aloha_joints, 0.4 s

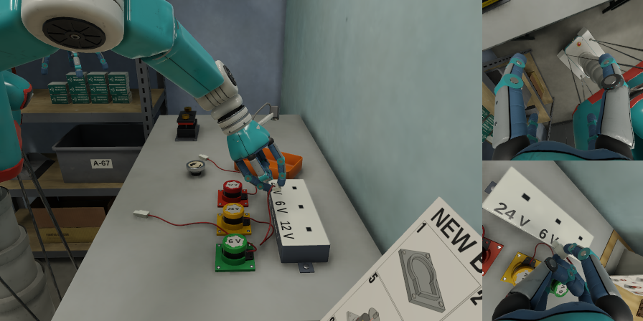R joints 104 74 -120 103 -113 59 4, 539 -455 109, 39 -38 -84, -60 -80 9, 0, tips 0 24 80, 12 0 126, 0 -4 96, -12 0 125. L joints 145 48 -109 127 -44 58 -8, 277 87 254, 0 0 -100, 0 -100 0, 126, tips 0 73 123, 73 0 123, 0 -73 123, -73 0 123. Torso joints 401. Base. Camera 194 -931 441, 45 78 -44, 87 -49 1
[2.533, 0.846, -1.901, 2.218, -0.772, 1.016, -0.143, 1.00, 0.000, 0.073, 0.123, 0.073, 0.000, 0.123, 0.000, -0.073, 0.123, -0.073, 0.000, 0.123, 1.812, 1.292, -2.098, 1.790, -1.967, 1.030, 0.074, 0.00, 0.000, 0.024, 0.080, 0.012, 0.000, 0.126, 0.000, -0.004, 0.096, -0.012, 0.000, 0.125, 0.401, 0.000, 0.000, 0.000]

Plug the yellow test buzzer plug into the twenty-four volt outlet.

[2.533, 0.846, -1.901, 2.218, -0.772, 1.016, -0.143, 1.00, 0.000, 0.073, 0.123, 0.073, 0.000, 0.123, 0.000, -0.073, 0.123, -0.073, 0.000, 0.123, 1.833, 1.222, -2.167, 1.802, -2.174, 0.951, -0.336, 0.00, 0.000, 0.023, 0.085, 0.003, 0.000, 0.121, 0.000, -0.010, 0.088, -0.003, 0.000, 0.121, 0.401, 0.000, 0.000, 0.000]
